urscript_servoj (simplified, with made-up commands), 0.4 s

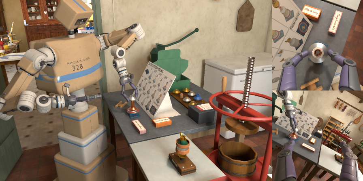R joints -16 43 25 128 -51 19 118, 357 -234 1062, 55 83 -9, 78 -47 41, 126, tips 0 -74 146, 0 74 147. L joints 111 8 -119 128 -61 -27 -81, 368 104 936, 44 -14 -89, -29 -96 0, 52, tips 0 35 146, 0 -33 146. Torso joints 523. Base. Camera 1073 -1030 1492, -48 80 -36, 87 50 -3
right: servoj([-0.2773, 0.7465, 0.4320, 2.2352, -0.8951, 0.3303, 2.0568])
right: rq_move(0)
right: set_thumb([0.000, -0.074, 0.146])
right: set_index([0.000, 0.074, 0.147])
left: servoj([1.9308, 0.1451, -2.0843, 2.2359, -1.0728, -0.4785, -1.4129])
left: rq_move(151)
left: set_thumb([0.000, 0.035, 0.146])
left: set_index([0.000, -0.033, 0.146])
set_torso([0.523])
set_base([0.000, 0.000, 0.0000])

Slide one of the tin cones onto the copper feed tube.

right: servoj([-0.2787, 0.7463, 0.4334, 2.2351, -0.8951, 0.3318, 2.0563])
left: servoj([1.7910, 0.1306, -2.1546, 2.1567, -1.0246, -0.6048, -1.4908])
left: rq_move(180)
left: set_thumb([0.000, 0.023, 0.143])
left: set_index([0.000, -0.016, 0.142])
set_base([0.000, 0.000, -0.0002])
